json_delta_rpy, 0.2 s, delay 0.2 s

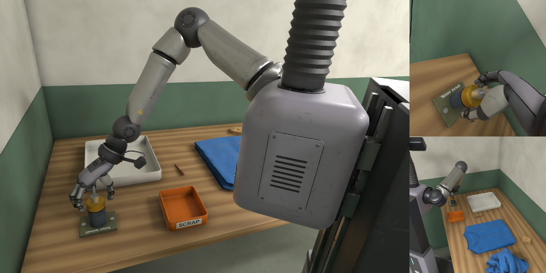R 473 -3 79, 0 0 -100, 57 82 0, 58, tips 11 4 104, 21 74 105, 6 75 105, -9 35 52. Base. Camera 67 414 526, 27 -86 -43, -94 -33 7

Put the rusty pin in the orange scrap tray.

{"arm": {"position": {"x": 0.2, "y": 0.1, "z": 15.5}, "grip": 0.71}}
